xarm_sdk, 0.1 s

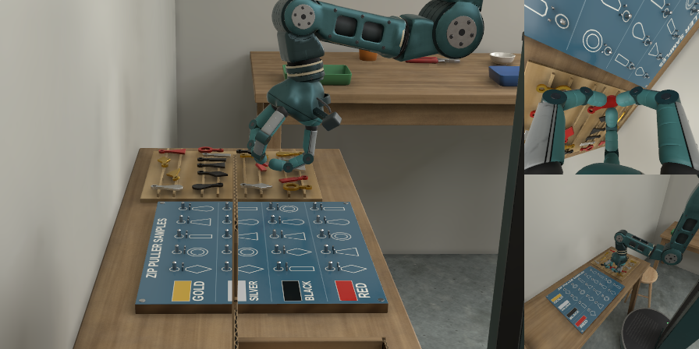R 407 88 869, 49 13 -86, 87 1 49, 17, tips 0 -17 136, 14 8 136, -15 8 137. Base. Camera 461 1393 1302, -4 -94 -33, -100 4 2
arm.set_servo_cartesian([407.4, 87.5, 868.7, 150.2, -6.1, 94.1])
arm.set_gripper_position(98)
arm.move_thumb(0.0, -17.0, 136.1)
arm.move_index(14.3, 8.3, 136.3)
arm.move_middle(-14.6, 8.4, 136.7)
base.move(0.0, 0.0, 0.0)

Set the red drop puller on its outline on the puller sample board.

arm.set_servo_cartesian([391.9, 105.6, 869.1, 149.0, 1.6, 112.2])
arm.set_gripper_position(10)
arm.move_thumb(0.0, -15.8, 135.2)
arm.move_index(11.7, 6.5, 134.5)
arm.move_middle(-11.7, 6.5, 134.6)
base.move(-0.1, 0.0, 0.0)
